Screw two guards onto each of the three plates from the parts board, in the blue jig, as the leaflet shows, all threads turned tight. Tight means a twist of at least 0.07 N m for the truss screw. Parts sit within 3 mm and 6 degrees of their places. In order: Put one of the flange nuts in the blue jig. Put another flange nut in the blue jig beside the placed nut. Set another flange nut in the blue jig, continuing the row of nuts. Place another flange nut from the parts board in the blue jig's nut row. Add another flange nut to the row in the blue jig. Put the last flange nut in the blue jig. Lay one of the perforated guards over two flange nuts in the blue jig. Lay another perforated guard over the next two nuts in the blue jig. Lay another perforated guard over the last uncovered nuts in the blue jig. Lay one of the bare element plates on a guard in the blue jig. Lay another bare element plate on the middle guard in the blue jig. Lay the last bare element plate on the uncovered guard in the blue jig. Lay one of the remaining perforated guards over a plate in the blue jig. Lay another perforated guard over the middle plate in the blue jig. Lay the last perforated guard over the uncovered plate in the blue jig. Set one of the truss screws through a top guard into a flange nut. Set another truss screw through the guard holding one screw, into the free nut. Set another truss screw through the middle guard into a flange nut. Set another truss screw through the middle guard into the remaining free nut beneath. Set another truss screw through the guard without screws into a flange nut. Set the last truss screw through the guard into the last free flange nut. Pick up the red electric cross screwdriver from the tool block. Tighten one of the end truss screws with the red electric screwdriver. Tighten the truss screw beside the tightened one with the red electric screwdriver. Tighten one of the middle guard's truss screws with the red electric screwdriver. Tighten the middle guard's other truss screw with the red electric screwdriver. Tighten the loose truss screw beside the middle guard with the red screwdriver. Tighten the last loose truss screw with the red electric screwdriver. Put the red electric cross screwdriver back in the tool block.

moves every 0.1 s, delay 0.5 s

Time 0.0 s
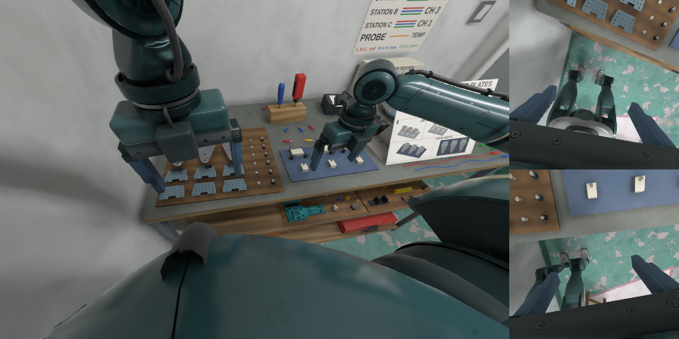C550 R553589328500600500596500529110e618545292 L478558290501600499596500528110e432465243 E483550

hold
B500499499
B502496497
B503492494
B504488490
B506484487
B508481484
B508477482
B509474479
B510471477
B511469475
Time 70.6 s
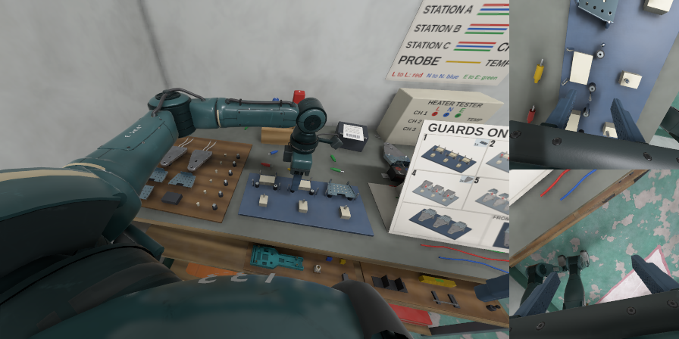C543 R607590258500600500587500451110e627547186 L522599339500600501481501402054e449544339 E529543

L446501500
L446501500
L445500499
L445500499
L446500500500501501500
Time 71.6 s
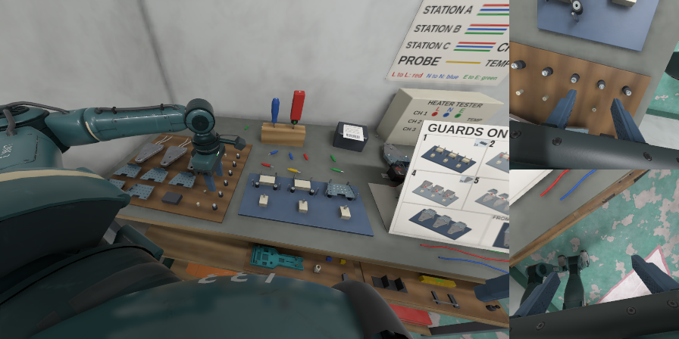C543 R607590258500600500587500451110e627547186 L464599339500600500478500402054e393542312 E529543

L445500500500501500500
L446501499
L449503499e493498469
L454506500500500501500e496500477
L469512500e498502487
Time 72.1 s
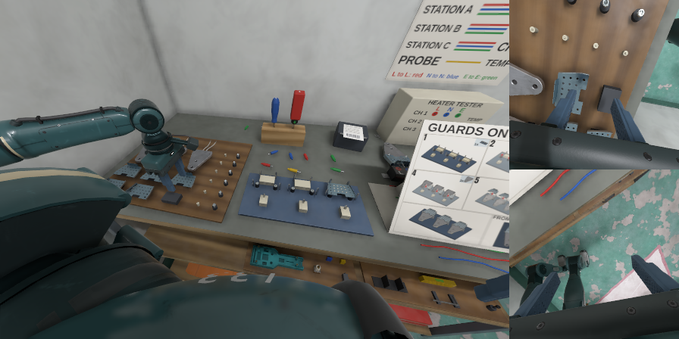C543 R607589258500600500587500451110e627547186 L434599339500600500478500402054e379540287 E529543

L485517500e499501495
L496512500
hold
hold
hold
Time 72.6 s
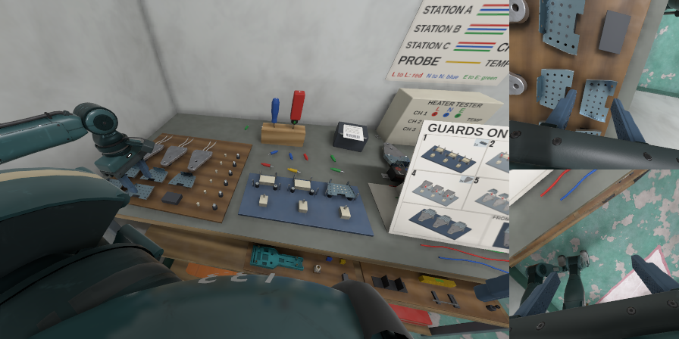C543 R607590258500600500587500451110e627547186 L409603339500600500477500403054e375539272 E529543

L500500501
hold
L500502500
L501505500
L501507500
L501507500
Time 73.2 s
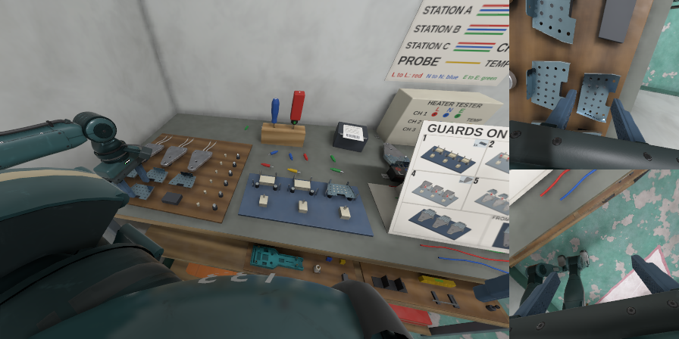C543 R607590258500600500587500451110e627547186 L408606339500600500477500403054e375539272 E529543

L500505501
hold
L500501500
L500500499500500500483
hold
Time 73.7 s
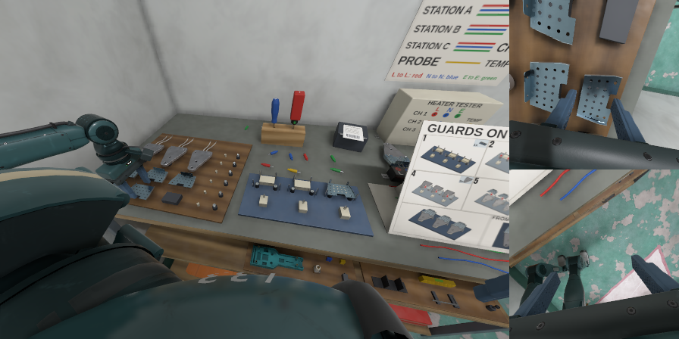C543 R607590258500600500587500451110e627547186 L408608339500600500477500403054e375539273 E529543

L500500500
hold
hold
hold
L500488500500500500494
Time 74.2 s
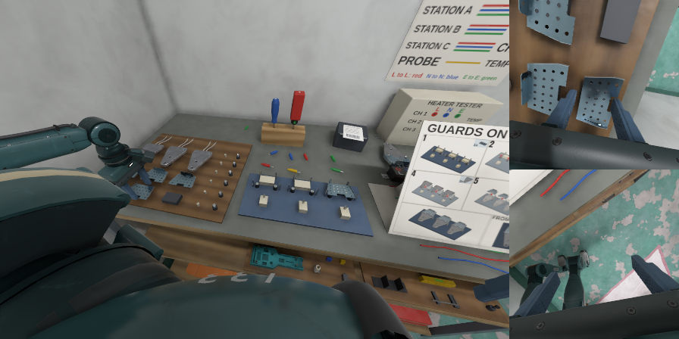C543 R607590258500600500587500451110e627547186 L408609339500600500477500403044e375539273 E529543

L502476500
L512474501
L524480501
L538489502
L550496503
L555500503e509506538
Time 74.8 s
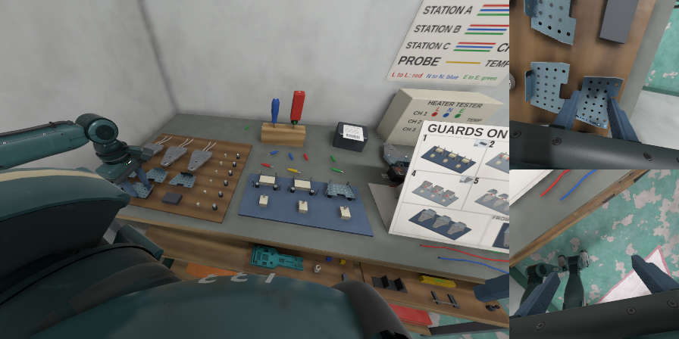C543 R607590258500600500587500451110e627547186 L408604339500600500477500403042e375539272 E529543

L556501503500499499500
L555500503
L556500503
L556500503
L556499502
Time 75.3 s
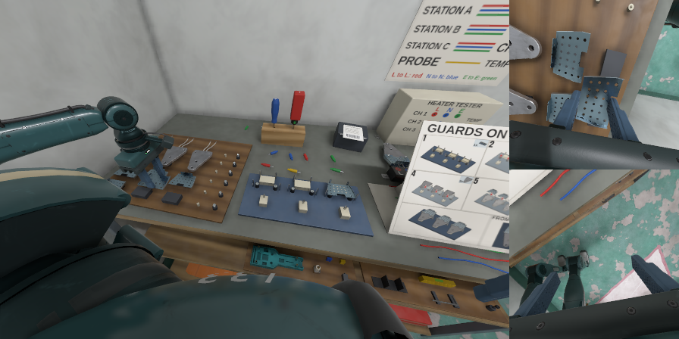C543 R607590258500600500587500451110e626547186 L430598340499600500477500403042e378540286 E529543

L555500502500499499500
L554500503e539501540
L555500503
L555499503
L554500502
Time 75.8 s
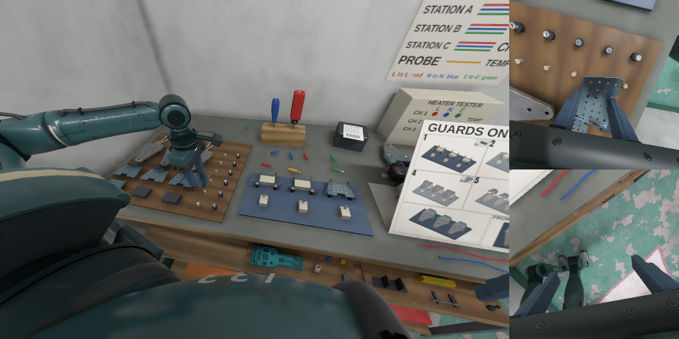C543 R607590258500600500587500451110e627547186 L461598341499600500478500402042e392542311 E529543

L554500502501499499500
L555500503
L555499503e552499516
Re500501500 L555499503e554497512
L555500503e555498508
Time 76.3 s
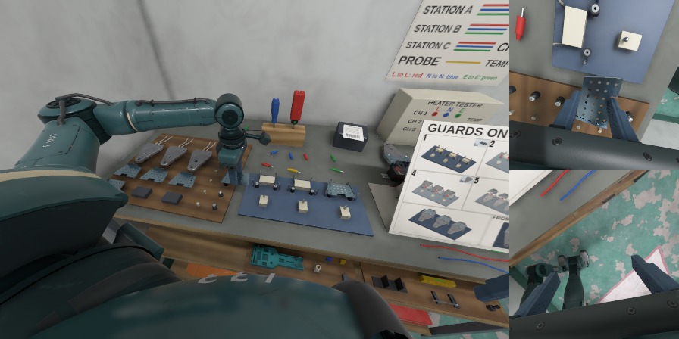C543 R607590258500600500587500451110e627547186 L491598342500600500479500402042e417543331 E529543

L554500503
L551500503501499500500
L537505502
L522509502501500499500
L509507502
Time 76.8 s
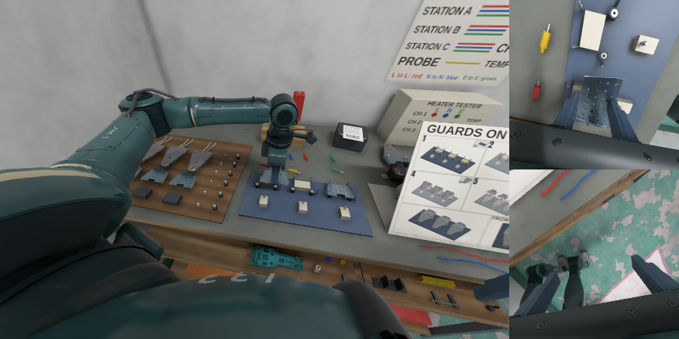C543 R607590258500600500587500451110e626547186 L522598343500600500480500402042e447543339 E529543

L502503501
hold
hold
L499501500
L500503500500500501500
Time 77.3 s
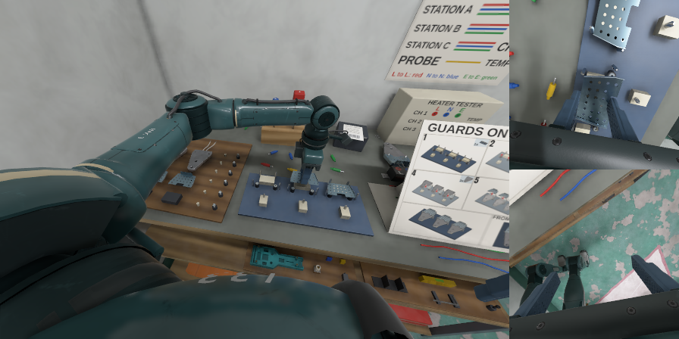C543 R607590258500600500587500451110e627547186 L540601344500600501481501402042e465545338 E529543

L500508500
L500513500
L500514500
L500512500
L500510500
L500508500
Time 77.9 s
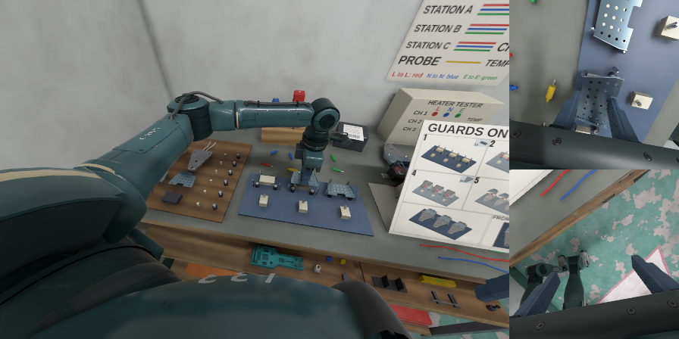C543 R607590258500600500587500451110e626547186 L540603344499600501481501402042e465546338 E529543

L500504500
L500501500
hold
hold
L500501500500500500512
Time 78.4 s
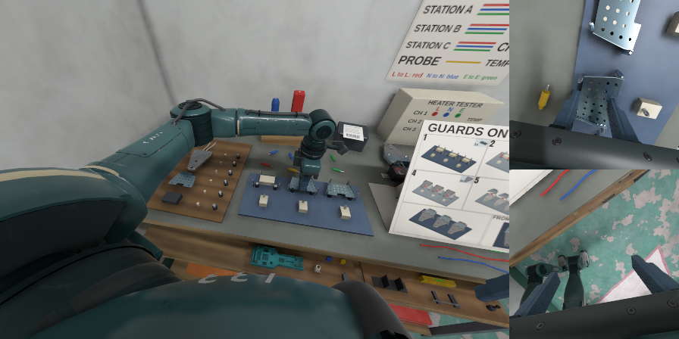C543 R607590258500600500587500451110e626547186 L540609344499600501481501402042e465549338 E529543

hold
hold
hold
L500496500
L500488500
L496480500e496486502
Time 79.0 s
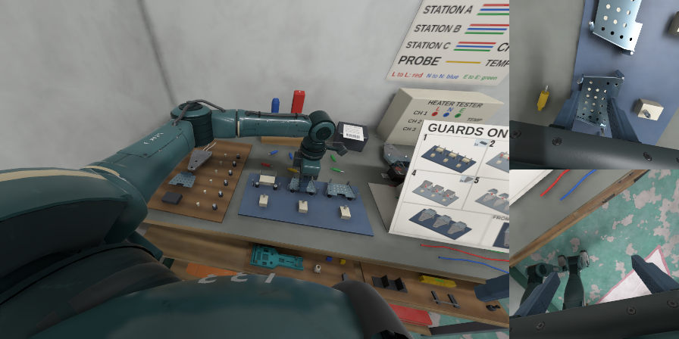C543 R607590258500600500587500451110e627547186 L540609344499600501481501402047e465549338 E529543

L487476500e487485503
L474480500
L458490500
L449498500
L447501500499500500500
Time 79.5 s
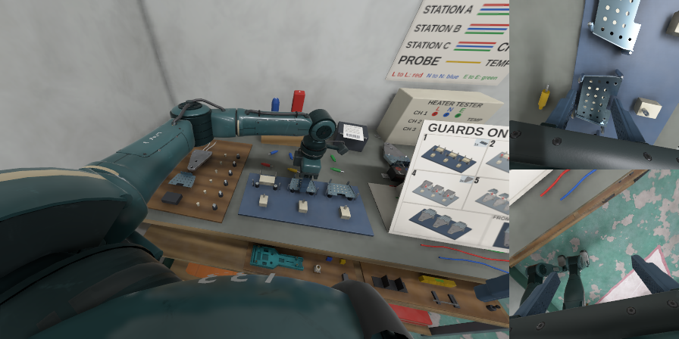C543 R607590258500600500587500451110e627547186 L540606344499600501481501402054e464546338 E529543

L447501499
L447501499
L447500500e451496485
L447500501e450495480
L446500500
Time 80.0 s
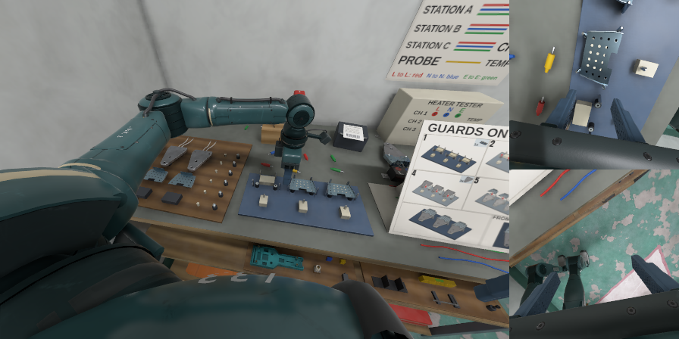C543 R607590258500600500587500451110e627547186 L520599344500600501481501402054e441544338 E529543

L446501500500501501500
L447501500
L447500500
L447500500499500500500
L447500500
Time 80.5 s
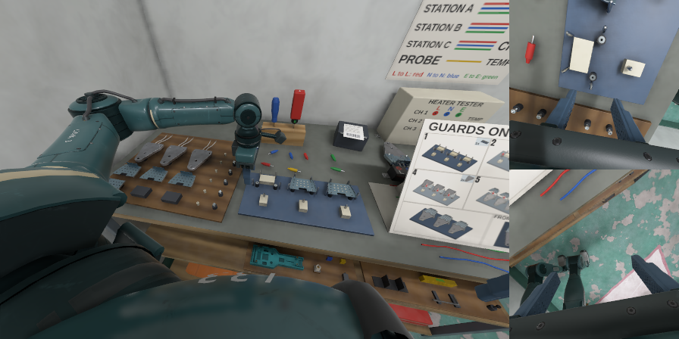C543 R607590258500600500587500451110e626547186 L490600344500600501481501402054e413543329 E529543

L447500500
L446500500500501501500e474497460
L446500500e478498461
L447500500e481499463
L447500500e485499464
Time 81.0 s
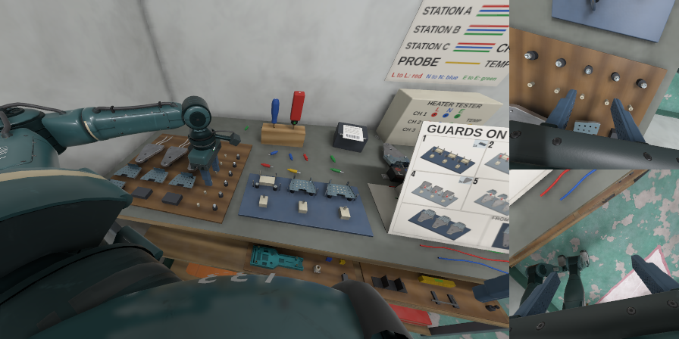C543 R607590258500600500587500451110e627547186 L460600345500600500480500402054e391542309 E529543

L446501499
L446501499
L446500500
L447500500500501501500
L446500500e496501480
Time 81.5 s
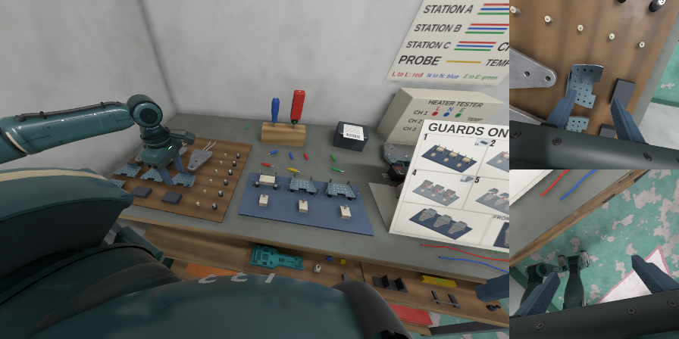C543 R607589258500600500587500451110e627547186 L431599345500600500479500402054e379540287 E529543

L449501500e498504487
L452504500
L462510499
L479516499
L492515500
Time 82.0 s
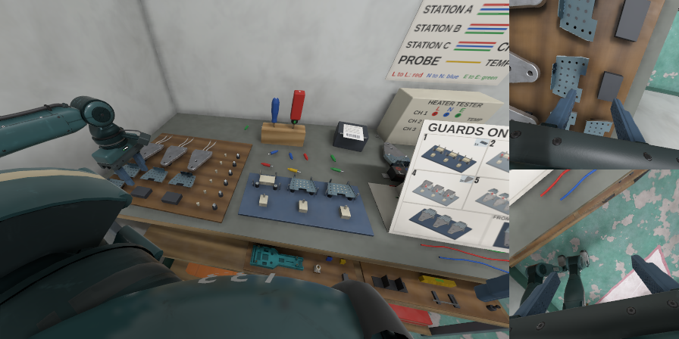C543 R607590258500600500587500451110e626547186 L401599345500600500478500402054e375539273 E529543

hold
hold
hold
L500500500
L500501500
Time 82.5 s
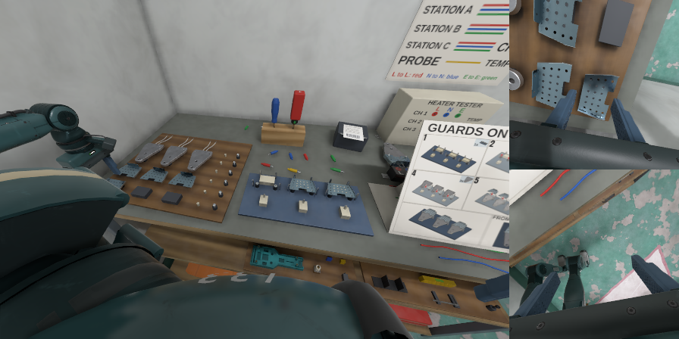C543 R607590258500600500587500451110e627547186 L381605345500600500478500402054e375539271 E529543

L500504500
L501507500
L501508500
L500507500
hold
hold
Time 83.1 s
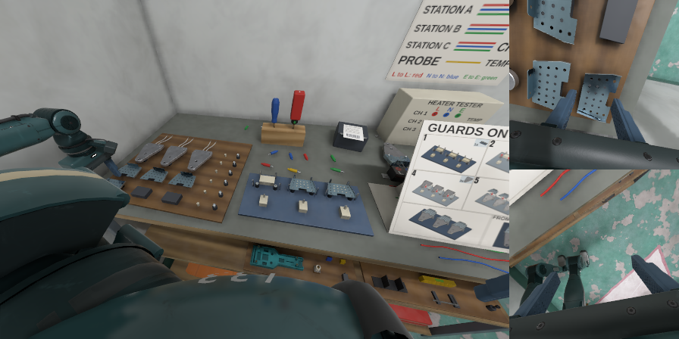C543 R607590258500600500587500451110e626547186 L381606345500600500478500402054e375539271 E529543

L500500500500500500483
hold
hold
hold
hold
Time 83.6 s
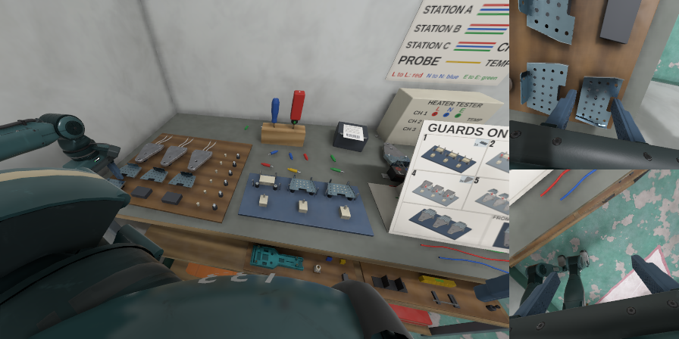C543 R607590258500600500587500451110e627547186 L381609345500600500478500402054e375539271 E529543

hold
L500487500500500500494
L502476500
L512476500
L524482502
L538490503e501503509
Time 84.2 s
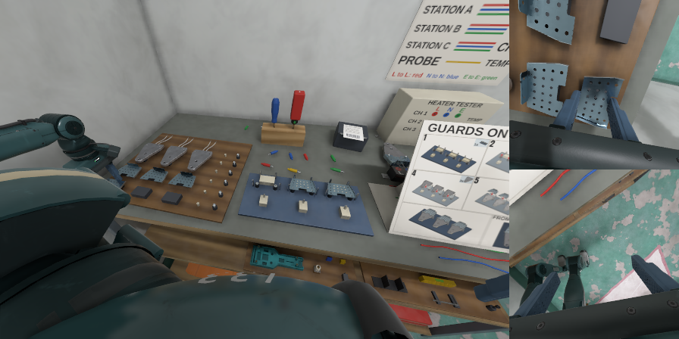C543 R607590258500600500587500451110e627547186 L381609345500600500478500402042e375539271 E529543

L550497502
L554500503
L555500503500499499500
L554500503
L554500502
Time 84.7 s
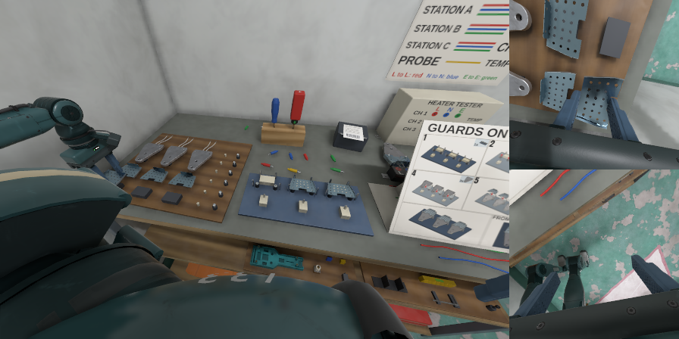C543 R607590258500600500587500451110e627547186 L394598346499600500478500402042e375538272 E529543

L554500502
L554500503
L554500503500499499500
L554499503
L554499502
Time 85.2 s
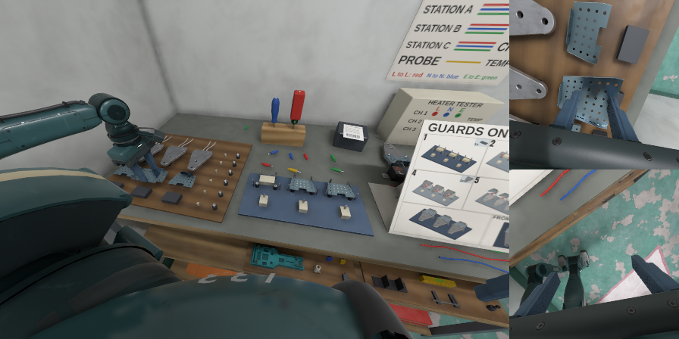C543 R607589258500600500587500451110e627547186 L422598347499600500479500402042e378539285 E529543

L553500502
L554500503e531502539
L554500503e535499538
L554499503501499499500
L553500502
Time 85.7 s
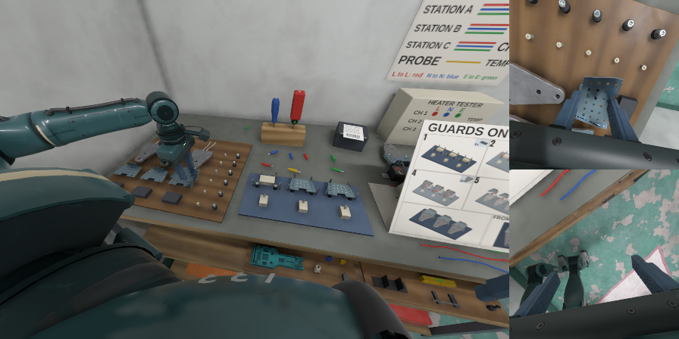C543 R607589258500600500587500451110e627547186 L451598348500600500480500402042e388541306 E529543

L553500502
L554500502
L554500502
L550500502501499500500
L536504502
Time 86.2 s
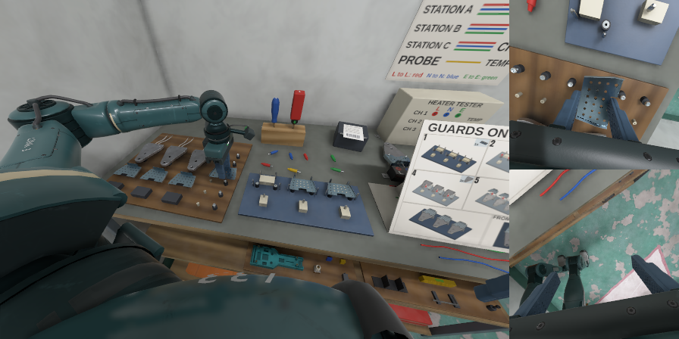C543 R607589258500600500587500451110e627547186 L484598349500600501481501402042e409543326 E529543

L522509501
L509507501
hold
hold
hold
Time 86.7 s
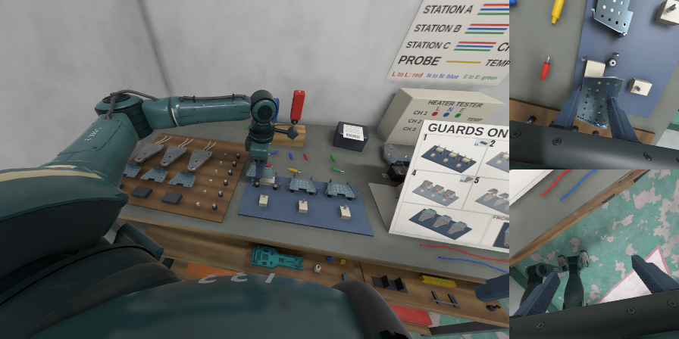C543 R607590258500600500587500451110e626547186 L508599350499600501482501402042e434544337 E529543

L500502500
L500504500
L500511500e500501500
L499518500
L500517500
L500513500
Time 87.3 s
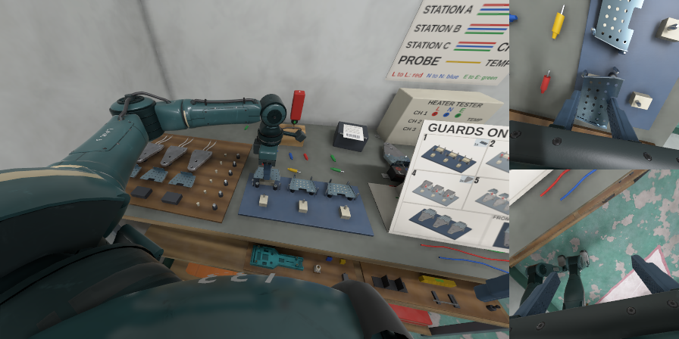C543 R607590258500600500587500451110e627547186 L511601350500600502482502402042e436545337 E529543

hold
L499502500
hold
hold
L500501500500500500512
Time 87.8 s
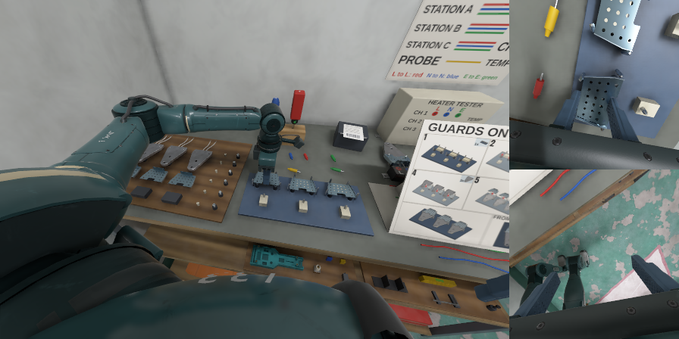C543 R607589258500600500587500451110e627547186 L511608350500600502482501402042e436548337 E529543

hold
hold
hold
L500498500
L500492500
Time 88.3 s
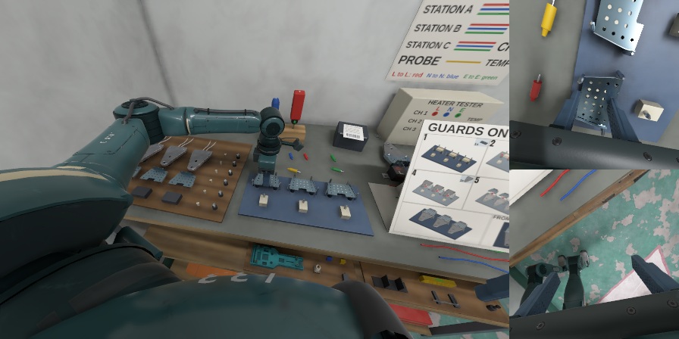C543 R607589258500600500587500451110e627547186 L510609350500600502482501402044e436548337 E529543

L500485501500500500526
L497480502500499500500
L492479503500497500500
L486485505500491500500
L480492509500485499500
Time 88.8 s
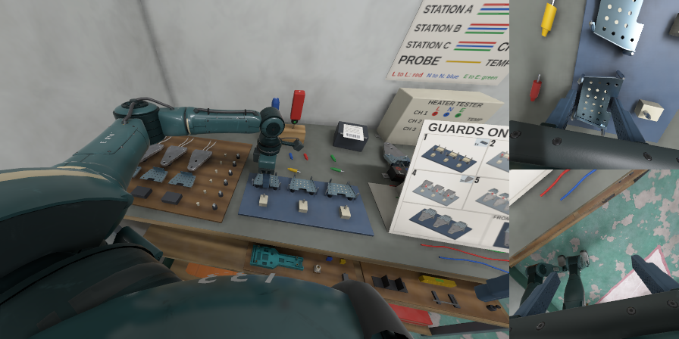C543 R607589258500600500587500451110e627547186 L510608350500600502482502402054e436547337 E529543

L476497511499482499500
L474500511499482500500
L474501511500482500500e480495493
L474500510500483500500e480497492
L473499511500483500500e482500492
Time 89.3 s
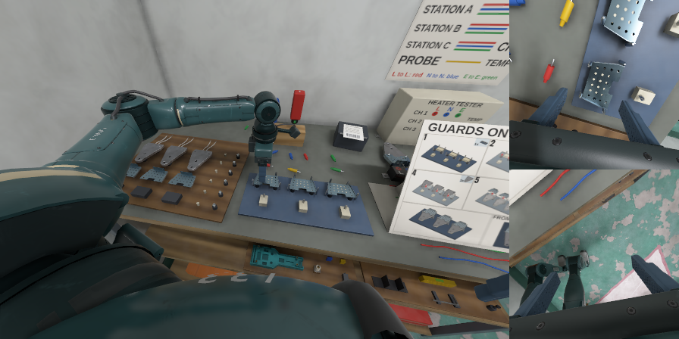C543 R607589258500600500587500451110e626547186 L504599352500600502495502400080e430544336 E529543

L473501511500482500500e483499492
L474501511500482500500
L474500511499482500500
L473499511499482500500
L473500511500483500500
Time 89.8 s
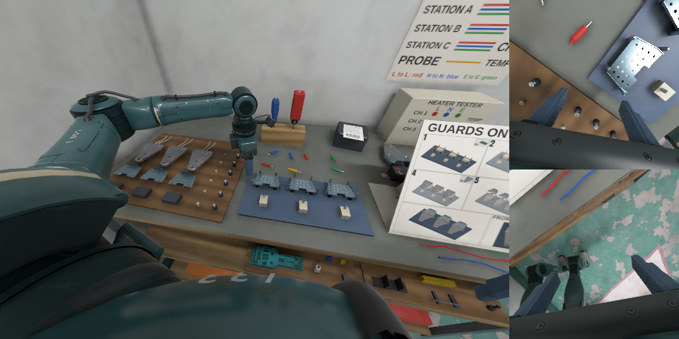C543 R607590258500600500587500451110e626547186 L490599359500600501529501404080e419544332 E529543

L473500511500483500500
L473500511500482500500
L474500511500482500500
L474500511500483500500
L474500511500483500500
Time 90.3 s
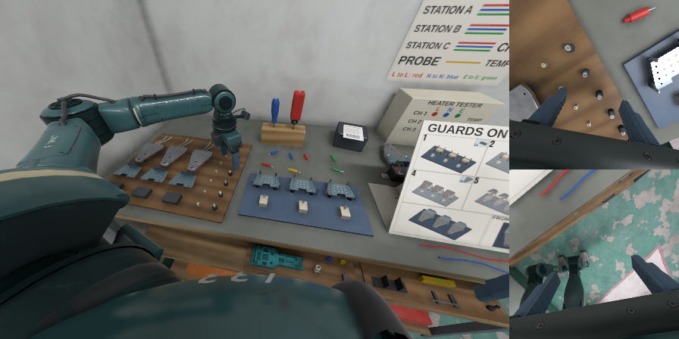C543 R607590258500600500587500451110e627547186 L474599365500600500562501422080e410543327 E529543

L474500511500483500500
L473500511500482500500
L474501511500482500500
L476503510500483500500
L479505509500484500500
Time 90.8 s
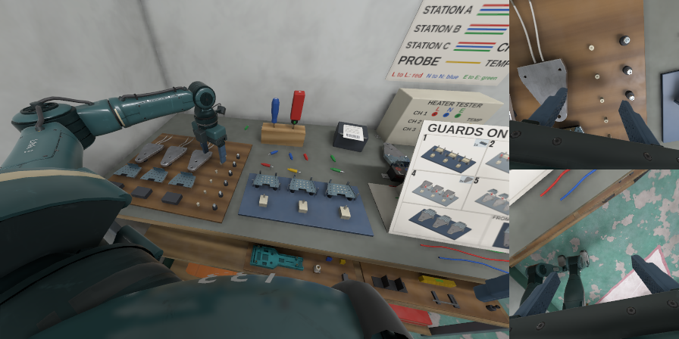C543 R607590258500600500587500451110e627547186 L461599371500600500583500444080e404543322 E529543

L485511506500489500500
L492515504
L496511502
hold
hold
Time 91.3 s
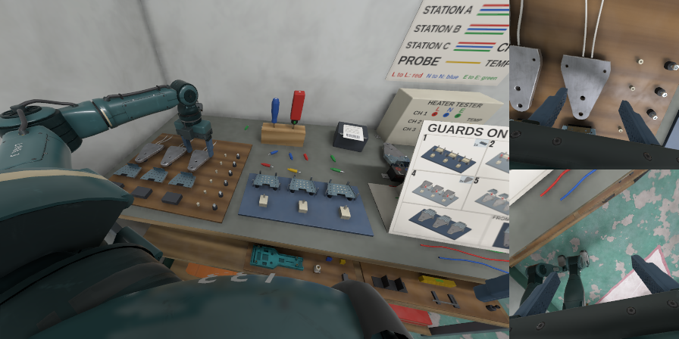C543 R607590258500600500587500451110e626547186 L447601377500600500597500475080e400543319 E529543

hold
hold
L500504500
L501508501
L501510501
L500509500
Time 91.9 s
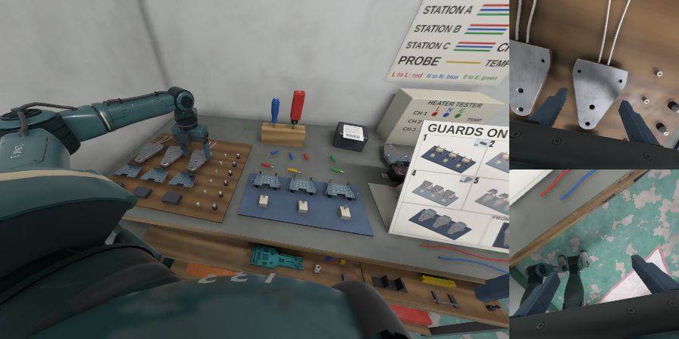C543 R607590258500600500587500451110e626547186 L445605378500600500598500478080e399544318 E529543

L500505500
L500502500
hold
L500500500500500500478
hold
hold
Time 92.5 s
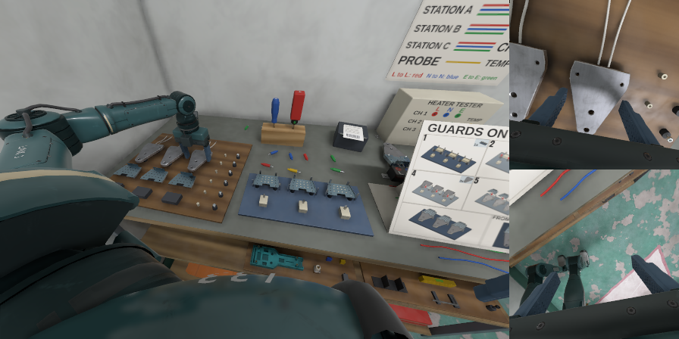C543 R607590258500600500587500451110e626547186 L445609378500600500598500478080e400545319 E529543

hold
hold
hold
L500489500
L500477500
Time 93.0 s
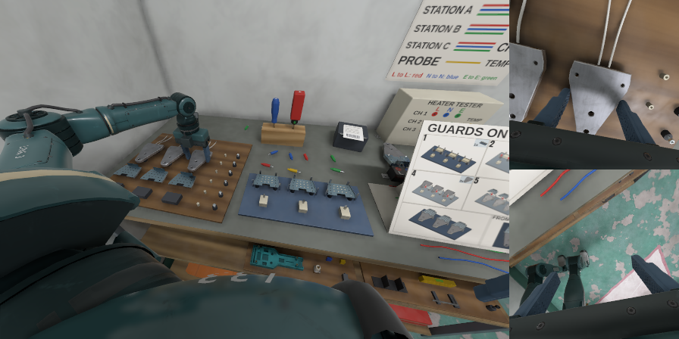C543 R607590258500600500587500451110e626547186 L445609378500600500598500478071e400545319 E529543

L500468499e497490499
L502464498
L509460492
L518460484
L528471476500499499500
L536485470
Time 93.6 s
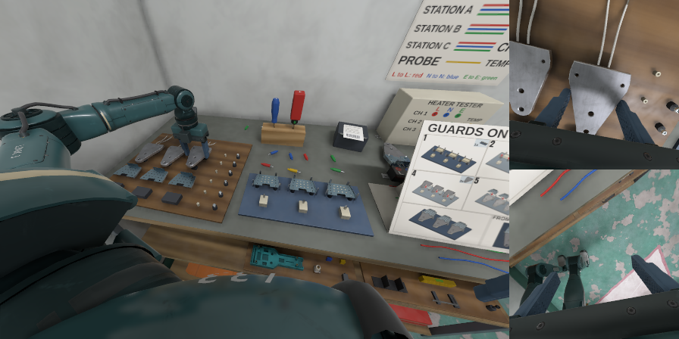C543 R607590258500600500587500451110e627547186 L445601378500600500598500478070e399543318 E529543

L539494466
L540498465
L542500467e514497511
L544500469e520496515
L546500472e525497518
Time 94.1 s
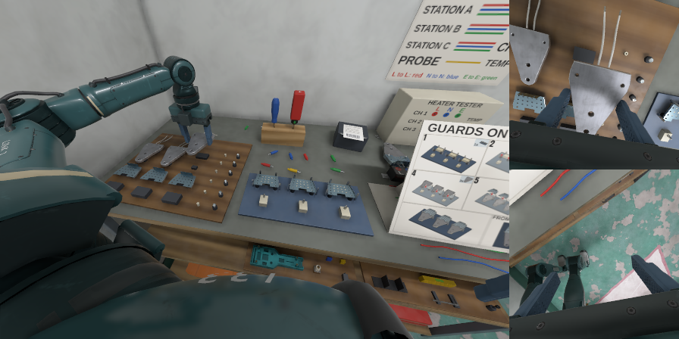C543 R607590258500600500587500451110e627547186 L457584368500600500598500479070e400540319 E529543

L548500475500499500500
L549499480
L550500483
L551500486500500499500
L552499489e548497515
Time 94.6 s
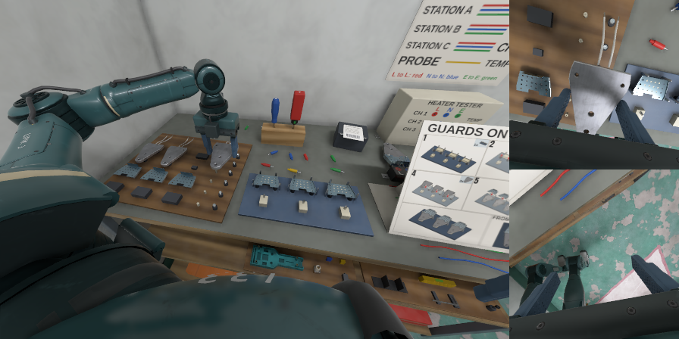C543 R607590258500600500587500451110e627547186 L480583350500600500598500479070e409539326 E529543

L552499490e550496512
L552499491e549497508
L552500491501499499500e550495504
L551499490
L551498491
